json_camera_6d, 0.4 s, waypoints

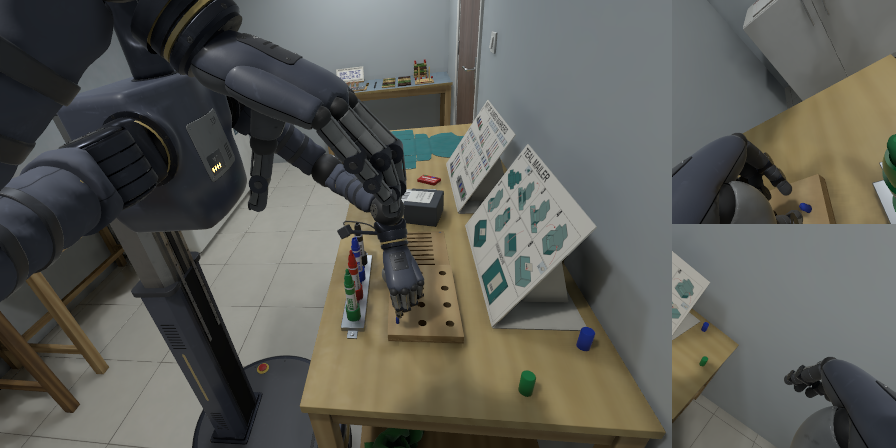R -13 -25 312, 13 85 52, 98 -5 -17, 96, tips 15 -12 123, 21 106 124, 4 106 125, -13 107 122, -28 104 102. L 137 187 798, 14 85 52, -11 -50 86, 7, tips 15 -31 124, 16 -62 125, 7 -44 74, -10 -40 66, -21 -39 60. Base. Camera 657, -13 -85 -52
{"right": {"position": [-0.013, -0.025, 0.312], "rotation": [0.119, -0.532, 0.838, 0.984, -0.050, -0.172], "gripper": 0.096, "thumb": [0.015, -0.012, 0.123], "index": [0.021, 0.106, 0.124], "middle": [0.004, 0.106, 0.125], "ring": [-0.013, 0.107, 0.122], "little": [-0.028, 0.104, 0.102]}, "left": {"position": [0.137, 0.187, 0.798], "rotation": [-0.984, 0.176, -0.027, -0.113, -0.504, 0.856], "gripper": 0.007, "thumb": [0.015, -0.031, 0.124], "index": [0.016, -0.062, 0.125], "middle": [0.007, -0.044, 0.074], "ring": [-0.010, -0.040, 0.066], "little": [-0.021, -0.039, 0.060]}, "base": [0.000, 0.000, 0.000]}

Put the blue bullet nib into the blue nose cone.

{"right": {"position": [-0.013, -0.025, 0.312], "rotation": [0.119, -0.532, 0.838, 0.984, -0.051, -0.172], "gripper": 0.096, "thumb": [0.015, -0.012, 0.123], "index": [0.021, 0.106, 0.124], "middle": [0.004, 0.106, 0.125], "ring": [-0.013, 0.107, 0.122], "little": [-0.028, 0.104, 0.102]}, "left": {"position": [0.140, 0.208, 0.810], "rotation": [-0.984, 0.176, -0.026, -0.113, -0.504, 0.856], "gripper": 0.007, "thumb": [0.015, -0.031, 0.124], "index": [0.016, -0.062, 0.125], "middle": [0.007, -0.044, 0.073], "ring": [-0.010, -0.040, 0.066], "little": [-0.021, -0.039, 0.060]}, "base": [0.000, 0.000, 0.000]}
